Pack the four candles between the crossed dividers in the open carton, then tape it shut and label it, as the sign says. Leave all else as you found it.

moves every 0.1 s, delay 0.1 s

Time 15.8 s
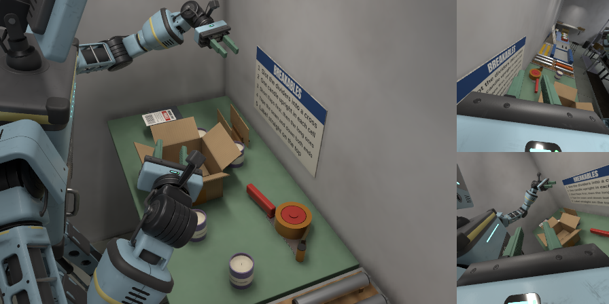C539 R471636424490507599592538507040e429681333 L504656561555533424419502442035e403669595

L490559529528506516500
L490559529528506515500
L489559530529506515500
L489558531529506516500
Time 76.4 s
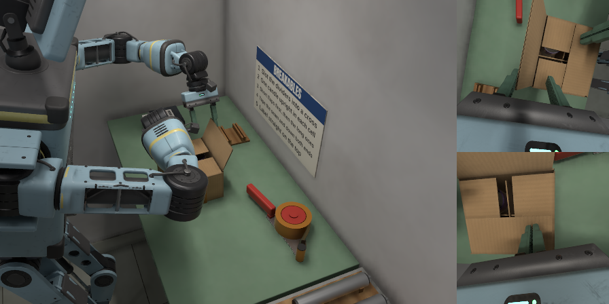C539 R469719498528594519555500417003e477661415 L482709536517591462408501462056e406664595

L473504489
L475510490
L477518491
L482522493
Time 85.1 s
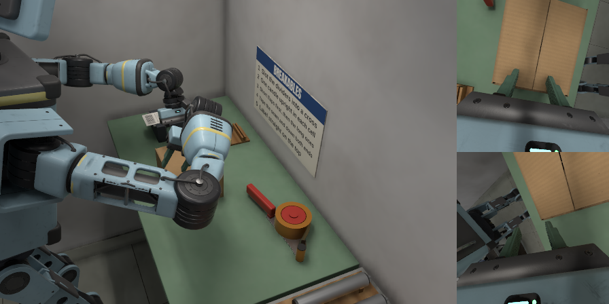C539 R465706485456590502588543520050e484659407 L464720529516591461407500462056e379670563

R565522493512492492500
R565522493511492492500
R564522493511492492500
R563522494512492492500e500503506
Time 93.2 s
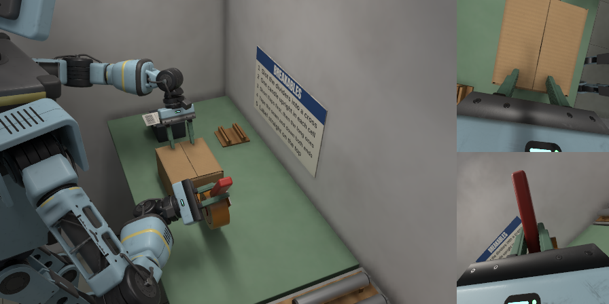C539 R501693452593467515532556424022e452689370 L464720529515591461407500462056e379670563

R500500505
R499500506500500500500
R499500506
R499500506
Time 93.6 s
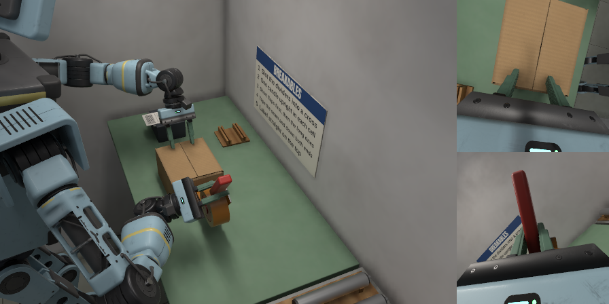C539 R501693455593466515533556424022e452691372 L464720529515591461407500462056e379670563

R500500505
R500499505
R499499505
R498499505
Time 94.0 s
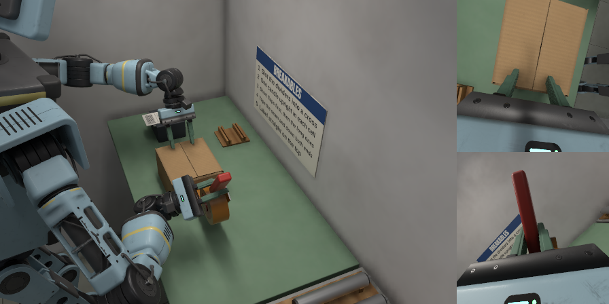C539 R501693457593466515533556424022e452693374 L464720529515591461407500462056e379670563

R498500505
R498500506
R500499500 L500500500
hold
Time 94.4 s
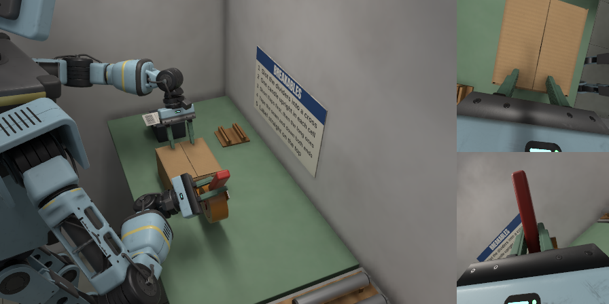C539 R500693459593466515533554423022e451694375 L464720529515591462407500462056e379670563

hold
R500500500
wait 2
R499499504
R497498507
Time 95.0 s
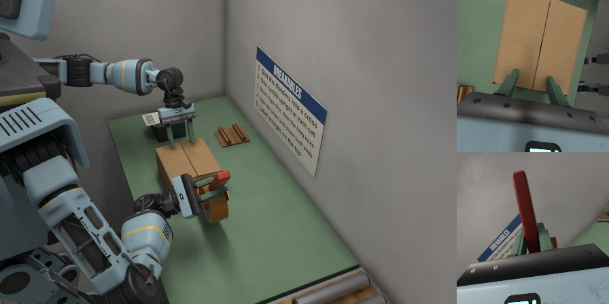C539 R500693458593466515533556424022e451694375 L464719529515591461407500462056e379669563

R497490506
R498481504
R499476502
R500477502504500501500
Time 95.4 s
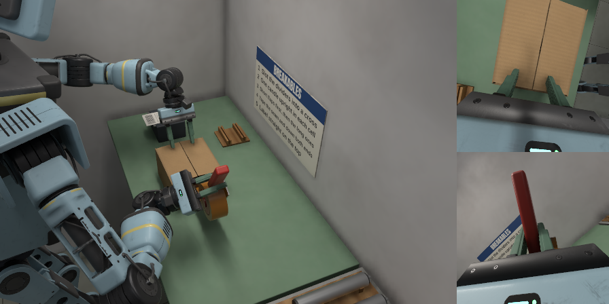C539 R499690459592465516533552422022e452694375 L464719529515591462407500462056e379669563

R500478501503500500500
R500478500501500500500
R498475504497500498500
R497473509493500497500
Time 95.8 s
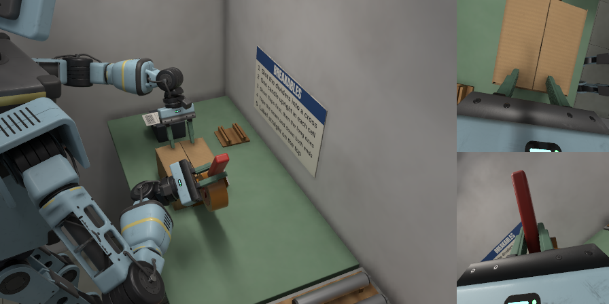C539 R499679460592465516533552421022e455690374 L464719529515591461407500462056e379669563

R494473515491500496500
R492475521491500495500e509503514
R490482525491500495500
R489488527491500496500
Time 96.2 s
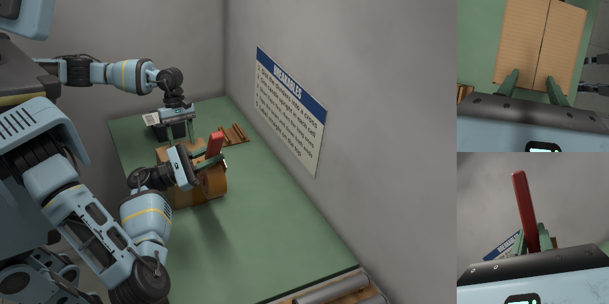C539 R497670465590462520536541416022e457691378 L464719529515591461407500462056e379669563

R490497523491500496500
R493501517492500496500
R496502509
hold
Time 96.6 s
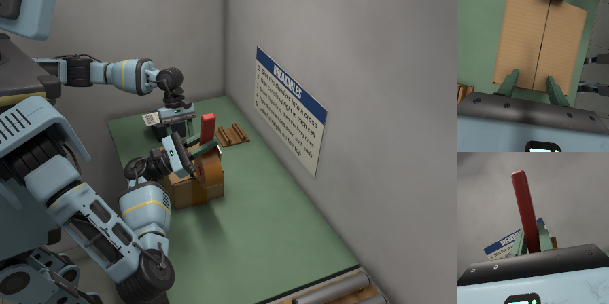C539 R493668475588460525538526411022e458696386 L464719529515591461407500462056e379669563

R500500501499499500500
hold
R500500500500500500500
hold
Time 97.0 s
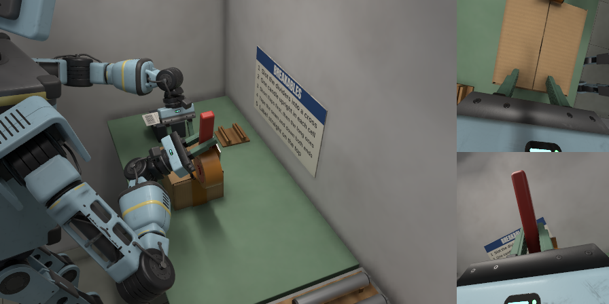C539 R492668476588460527538525411022e458695385 L464719529515591461407500462056e379669563

R500502500 L500503500
R500504500
R500505500 L500501500
R501505500 L500498500
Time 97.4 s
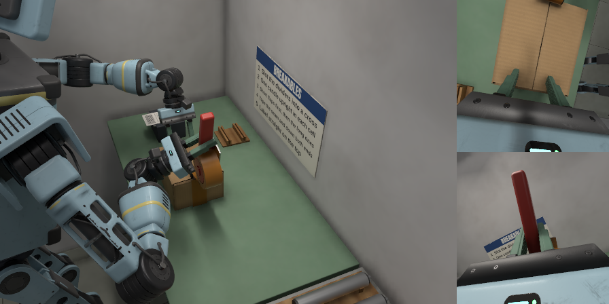C539 R492669476588460526538526411022e457696386 L464720529515591461407500462056e379670563

L499493501
R500504502 L499488503
R497503506496500499500 L499482508500500499500
R494502512495500498500 L498477513500499499500
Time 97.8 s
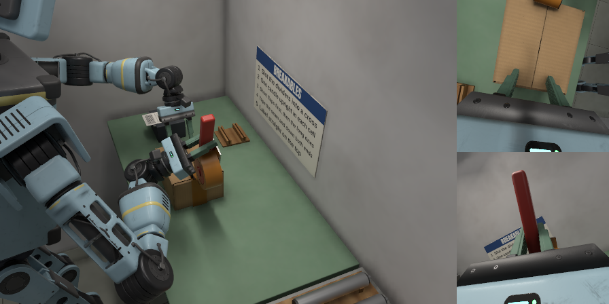C539 R492670476588460525538527412022e457697386 L464716530515591462407500463056e379668564

R490501522492500497500 L499471520501499498500
R487501531490500497500 L500468525501499497500
R484502538489500496500 L502468530501499497500
R483503541487500495500 L504468533502499497500
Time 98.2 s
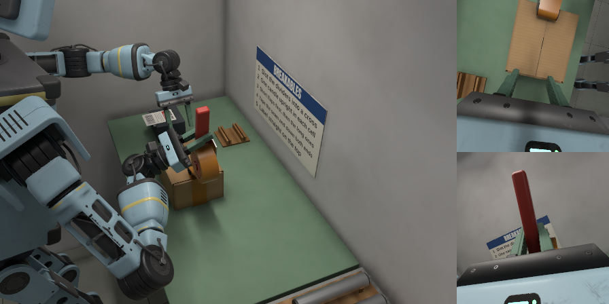C539 R488668486587459528538519410022e456703398 L463703539519591463408504461056e376661570

R482505542486500495500 L505469535502498496500
R482506542486500496500 L505469535502498496500
R482507543486500496500 L505469536502498496500
R482507543486500496500 L505467536502498496500
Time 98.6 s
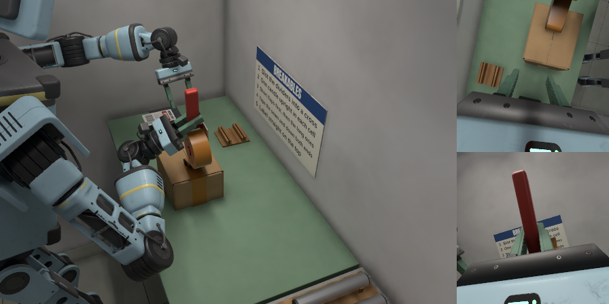C539 R482666500584457532539507408022e454707410 L465692551524591466409509459056e375655572

R482508543486499496500 L505468536502498496500
R482508543487499497500 L505469535502498496500
R482508543487500497500 L505469535502498496500
R482508542488500497500 L505469534502499496500
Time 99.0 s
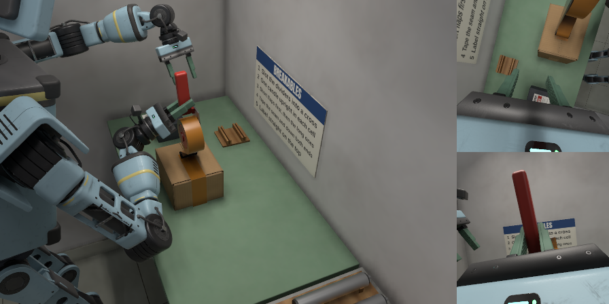C539 R473665520581457540538487408022e451709429 L467676569532590469411516457056e375644574

R482507542489499497500 L505472531502499496500
R483507541490499498500 L504477526502499497500
R483507539491500498500 L503484518502499498500
R484506536492500498500 L503489512
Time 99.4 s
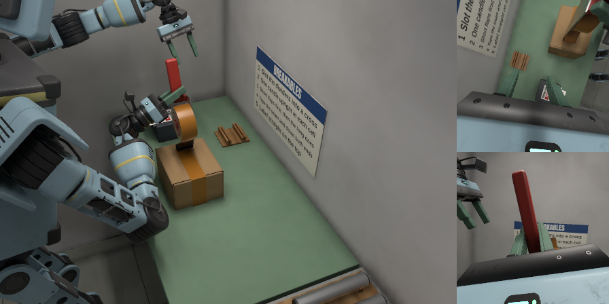C539 R466665537579459546537471412022e446708443 L468665581536589472413522456056e378636571

R488505527494499499500
R493505517496499500500
R497504508
R499503503 L500501500
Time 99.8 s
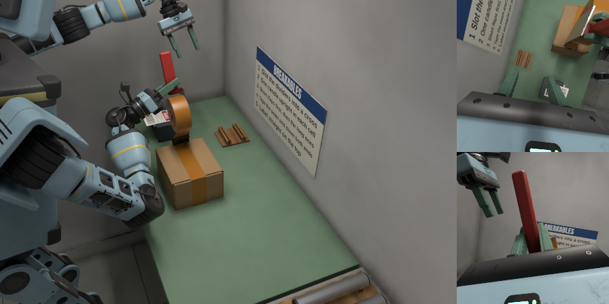C539 R462666546577461550536463414022e444707449 L469663583537589472413522456056e379634570

R499503501500500501500
hold
hold
R496504510497500500500
R491507521493500498500
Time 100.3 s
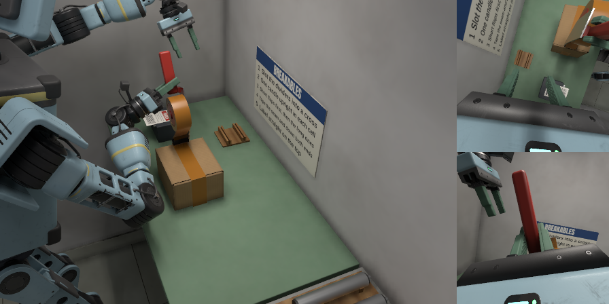C539 R462666547577461550536462415022e444707449 L469663583537589473413522456056e379634570

R485512534487500496500
R482517543482500494500 L500501501
R480521545478499492500
R481528542476499490500
